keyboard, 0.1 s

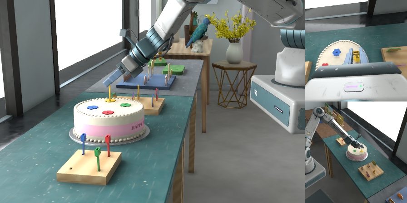R -143 279 1290, -74 66 12, 17 0 99, 18. Camera 429, 0 26 97, 100 0 0

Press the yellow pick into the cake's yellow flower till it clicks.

> f6 x18
